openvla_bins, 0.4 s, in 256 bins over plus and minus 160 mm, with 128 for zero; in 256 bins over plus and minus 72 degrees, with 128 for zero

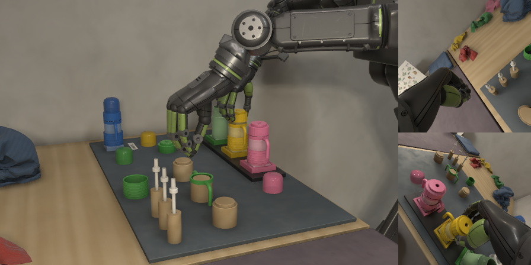R 113 -52 1354, 0 95 30, -72 21 -67, 46, tips 16 16 124, 22 77 126, 4 78 125, -13 70 122, -27 72 110. L -16 25 819, 0 96 29, 98 -6 18, 0, tips 15 -41 124, 22 -51 126, 4 -50 125, -12 -51 121, -28 -53 110. Base. Camera 470, -1 -96 -28

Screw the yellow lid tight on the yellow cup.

127 128 127 128 179 144 84 128 128 128 128 128 128 128 128 128 128 128 128 128 128 128 128 128 128 128 128 128 1 128 128 128 128 128 128 128 128 128 128 128 128 128 128 128 128 128 128
